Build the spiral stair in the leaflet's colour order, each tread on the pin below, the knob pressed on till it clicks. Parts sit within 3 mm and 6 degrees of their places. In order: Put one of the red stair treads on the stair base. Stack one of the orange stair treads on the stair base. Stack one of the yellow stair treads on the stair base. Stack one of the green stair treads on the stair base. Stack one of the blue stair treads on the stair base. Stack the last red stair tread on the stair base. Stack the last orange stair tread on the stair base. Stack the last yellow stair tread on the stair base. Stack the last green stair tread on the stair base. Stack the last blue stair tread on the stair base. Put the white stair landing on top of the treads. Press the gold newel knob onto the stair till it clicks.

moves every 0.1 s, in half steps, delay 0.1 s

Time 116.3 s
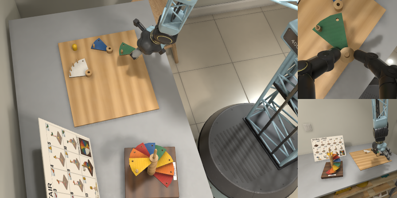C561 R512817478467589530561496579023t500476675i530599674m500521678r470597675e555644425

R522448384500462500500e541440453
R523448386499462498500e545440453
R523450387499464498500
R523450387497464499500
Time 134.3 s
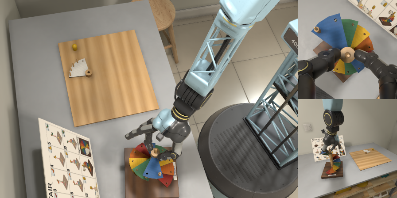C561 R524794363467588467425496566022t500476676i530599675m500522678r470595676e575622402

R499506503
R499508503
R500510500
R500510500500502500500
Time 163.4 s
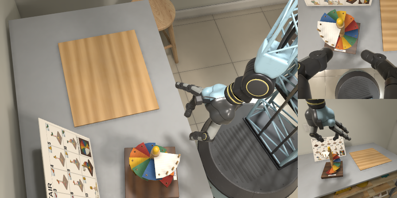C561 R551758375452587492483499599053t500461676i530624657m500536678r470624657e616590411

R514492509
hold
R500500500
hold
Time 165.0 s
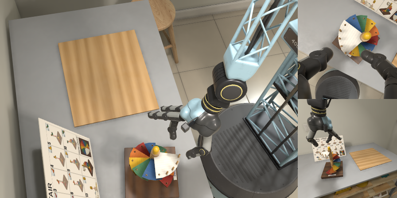C561 R540769358471592472430500572053t500461676i530625657m500536678r470624657e592603414

R463534452504454495500
R465536453503458496500
R467538456504462498500
R471542463504464498500
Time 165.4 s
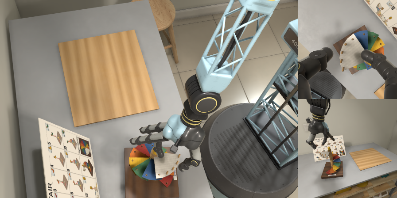C561 R533777348483593468411500546053t500461676i530625657m500536678r470624657e581613411

R478548467502470499500
R485552481500482500500
R492550493
R500540500
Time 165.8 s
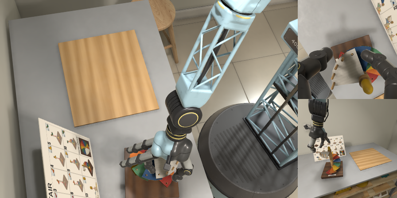C561 R528787342490594468404500529053t500461676i530625657m500536678r470624657e572623408

R503528501
R500514500
R498504501500500500500
hold
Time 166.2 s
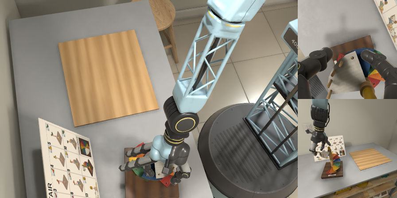C561 R528792342490594467404500530053t500461676i530625657m500536678r470624657e570626408

hold
R500508500
R500514500
R503518501
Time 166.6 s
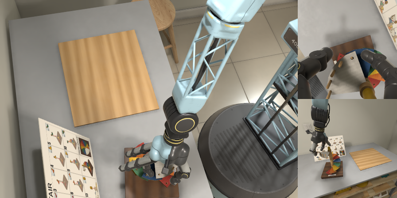C561 R528793342490594467404500529053t500461676i530625657m500536678r470624657e569627408

R503516501
R505512502
R504506500
R507502501
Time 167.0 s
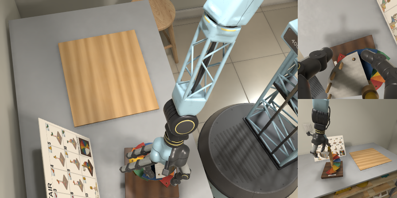C561 R529796342490594467404500529053t500461676i530625657m500536678r470624657e568628408

R507500501
hold
R504500500
hold
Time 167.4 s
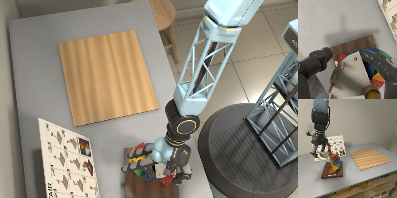C561 R530796343490594467404500529053t500461676i530625657m500536678r470624657e568628408

hold
hold
R498498501
R496494500
R494478501
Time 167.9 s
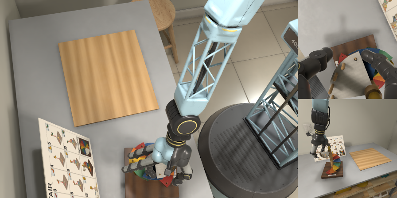C561 R530796342490594467404500529053t500461676i530625657m500536678r470624657e568628408

R496460500
R497442499
R501430502
R503418519500506500500
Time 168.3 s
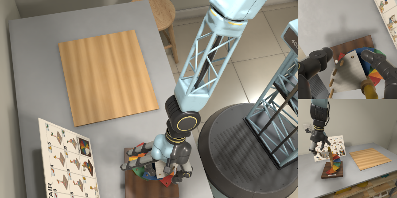C561 R530789342490594467404500530053t500461676i530625657m500536678r470624657e572623409

R510410540498512501500
R520418567495520503500
R527432583494526501500
R529446587494528501500
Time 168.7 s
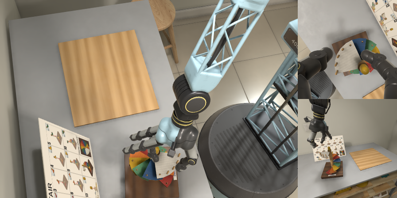C561 R532771350486593467407499537053t500461676i530625657m500536678r470624657e584609416

R526454582495526503500
R524462571495522503500
R519468560496518500500
R513476545497514499500
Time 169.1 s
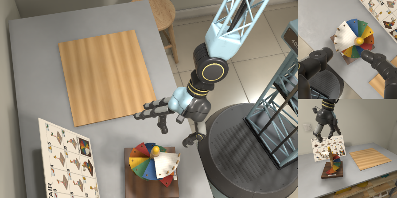C561 R538760368477591466417499556053t500461676i530625657m500536678r470624657e596597434

R510484531498510501500
R507492517
R501496506
hold
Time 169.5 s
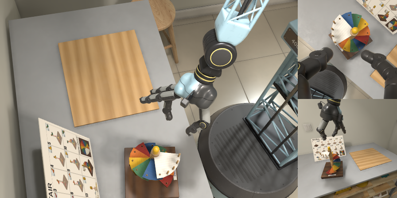C561 R540757374474591467420500561053t500461676i530625657m500536678r470624657e600595438

hold
hold
hold
hold
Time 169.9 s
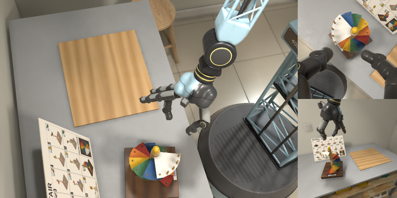C561 R539757374474591467420500560053t500461676i530625657m500536678r470624657e600595438

hold
hold
hold
hold
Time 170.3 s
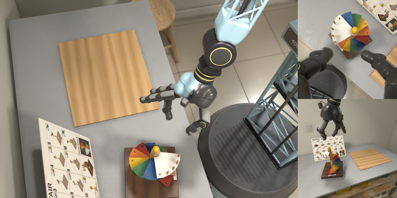C561 R539757374474591467420500560053t500461676i530625657m500536678r470624657e600595438

hold
hold
hold
hold
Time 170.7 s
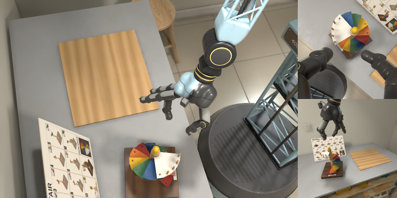C561 R539757374474591467420500560053t500461676i530625657m500536678r470624657e600595438

done
